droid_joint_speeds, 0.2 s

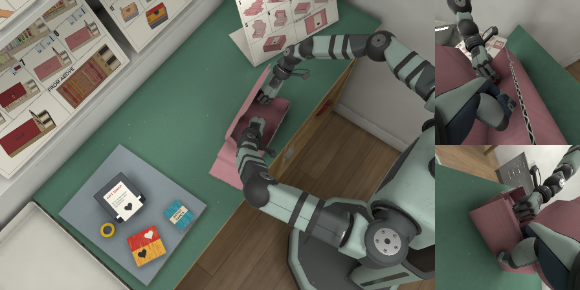R joints 84 26 62 54 23 -42 -144, 602 -128 826, 27 12 -95, -17 98 8, 10, tips 11 27 104, 17 49 105, 3 50 104, -10 51 102. L joints 92 15 40 76 -7 -10 -81, 547 -10 813, 6 -18 -98, -37 91 -19, 0, tips 18 -37 68, 15 -39 104, 5 -37 62, -9 -34 56. Torso joints 749. Base. Camera 238 537 2119, 28 -29 -92, -78 -62 -4

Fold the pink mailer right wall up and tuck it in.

[0.10, -0.48, -0.36, -0.59, 0.29, -0.43, 0.15, 1.00, 0.000, 0.000, 0.000, 0.000, 0.000, 0.000, 0.000, 0.000, 0.000, 0.000, -0.008, -0.005, 0.00, 0.00, 0.00, 0.00, 0.00, 0.00, 0.00, 1.00, 0.000, 0.000, 0.000, 0.000, 0.000, 0.000, 0.000, 0.000, 0.000, 0.000, 0.000, 0.000, 0.000, 0.000, 0.000, 0.00]
